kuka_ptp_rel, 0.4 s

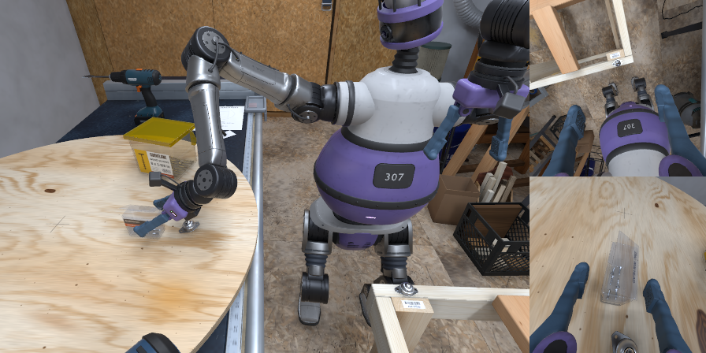R joints -30 127 -1 106 -112 82 -46, 394 -644 76, -10 -81 -57, -99 12 0, 80. L joints 131 4 -100 71 -49 97 -114, 445 -18 295, 0 0 -100, 0 -100 0, 100. Torso joints 197. Camera 923 -346 557, -83 -4 -56, -5 100 -1

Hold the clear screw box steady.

R: PTP_REL {A1 -2.14, A2 -1.26, A3 -0.50, A4 -1.15, A5 -1.86, A6 -1.87, A7 1.21}
R: GRIP(69.8)
